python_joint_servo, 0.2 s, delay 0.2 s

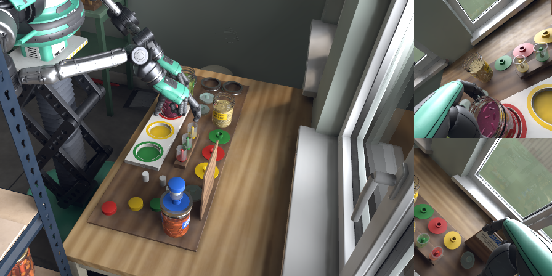R joints 80 61 -79 106 62 -61 39, 541 -224 273, 1 1 -100, 98 18 1, 96, tips 15 -12 123, 23 106 124, 6 106 125, -10 40 66, -21 39 60. L joints 21 31 -47 121 4 -90 60, 420 94 132, 0 0 -100, -99 -14 0, 78, tips 15 1 124, 24 -92 126, 6 -93 125, -10 -43 56, -22 -42 51. Torso joints 355. Base. Camera 806 -1079 963, -14 74 -65, 97 25 7
right.servo_j([1.388, 1.072, -1.376, 1.847, 1.084, -1.065, 0.680])
right.gripper.move(0.096)
right.move_thumb(0.015, -0.012, 0.123)
right.move_index(0.023, 0.106, 0.124)
right.move_middle(0.006, 0.106, 0.125)
right.move_ring(-0.010, 0.040, 0.066)
right.move_little(-0.021, 0.039, 0.060)
left.servo_j([0.370, 0.536, -0.814, 2.104, 0.067, -1.575, 1.046])
left.gripper.move(0.078)
left.move_thumb(0.015, 0.001, 0.124)
left.move_index(0.024, -0.092, 0.126)
left.move_middle(0.006, -0.093, 0.125)
left.move_ring(-0.010, -0.043, 0.056)
left.move_little(-0.022, -0.042, 0.051)
torso.move(0.355)
base.move(0.000, 0.000, 0.000)

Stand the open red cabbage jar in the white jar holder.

right.move_middle(0.005, 0.106, 0.125)
right.move_little(-0.021, 0.039, 0.061)
left.servo_j([0.404, 0.525, -0.784, 2.151, 0.103, -1.654, 1.019])
left.gripper.move(0.093)
left.move_thumb(0.015, 0.007, 0.124)
left.move_index(0.024, -0.100, 0.125)
left.move_middle(0.006, -0.101, 0.125)
left.move_ring(-0.010, -0.041, 0.062)
left.move_little(-0.022, -0.040, 0.055)
